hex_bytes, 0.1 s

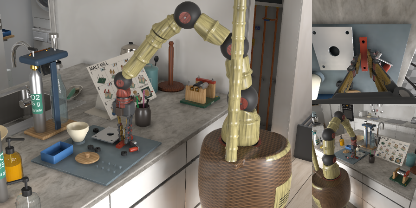R -145 951 2006, 0 100 0, 88 0 -47, 21. Base. Camera 990, 0 36 93, 100 0 0

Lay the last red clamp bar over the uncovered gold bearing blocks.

7FE7FD7D3800800800E64800800800
